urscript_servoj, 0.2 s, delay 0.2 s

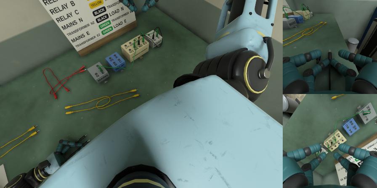R joints 118 64 -100 98 104 -104 -13, 459 -332 331, 0 -1 -100, 68 73 -1, 33, tips 19 -24 109, 19 24 109, -19 17 131, -19 -17 131. L joints -4 78 -51 100 160 -58 -48, 256 213 27, -1 -96 -28, -100 1 0, 32, tips 19 24 109, 19 -24 109, -19 -8 129, -19 8 129. Torso joints 770. Base. Head -40 68. Camera 96 -37 595, 29 -25 -93, -64 -76 0
servoj([2.0639, 1.1254, -1.7424, 1.7064, 1.8134, -1.8177, -0.2336]) # right
rq_move(181) # right
set_thumb([0.019, -0.024, 0.109]) # right
set_index([0.019, 0.024, 0.109]) # right
set_middle([-0.019, 0.017, 0.131]) # right
set_ring([-0.019, -0.017, 0.131]) # right
servoj([-0.0755, 1.3598, -0.8866, 1.7502, 2.7896, -1.0118, -0.8318]) # left
rq_move(182) # left
set_thumb([0.019, 0.024, 0.109]) # left
set_index([0.019, -0.024, 0.109]) # left
set_middle([-0.019, -0.008, 0.129]) # left
set_ring([-0.019, 0.008, 0.129]) # left
set_torso([0.770])
set_base([0.000, 0.000, 0.0000])
set_head([-0.6998, 1.1802])

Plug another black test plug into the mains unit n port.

set_ring([-0.019, -0.016, 0.130]) # right
servoj([-0.0464, 1.3980, -0.8825, 1.8021, 2.7421, -1.0033, -0.7738]) # left
set_middle([-0.019, 0.007, 0.121]) # left
set_ring([-0.019, -0.007, 0.121]) # left
set_base([0.000, 0.000, -0.0002])
